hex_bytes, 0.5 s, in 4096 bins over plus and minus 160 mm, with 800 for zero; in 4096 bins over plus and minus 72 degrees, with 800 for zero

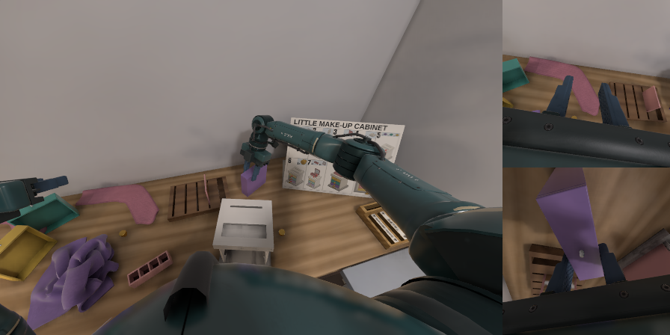R -6 487 461, -22 95 -23, 72 0 -70, 36. L -456 286 247, -13 55 82, 99 0 16, 38. Base. Head -15 44. Camera 587, 0 69 72, 100 0 0

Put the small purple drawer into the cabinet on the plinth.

77381B65B8177E07E8FFF800800800800800800A83800800800800800
